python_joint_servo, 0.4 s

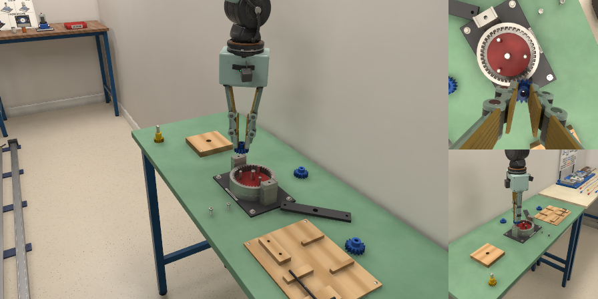R joints 12 42 96 1 42 -59, 825 -167 130, 0 1 -100, -72 70 1, 18. Torso joints 155. Base. Camera 256 -854 575, 52 71 -47, 80 -59 0
arm.servo_j([0.211, 0.729, 1.679, 0.018, 0.739, -1.024])
arm.gripper.move(0.018)
torso.move(0.155)
base.move(0.000, 0.000, 0.000)

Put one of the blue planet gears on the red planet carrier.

arm.servo_j([0.257, 0.787, 1.609, -0.003, 0.742, -1.061])
arm.gripper.move(0.000)
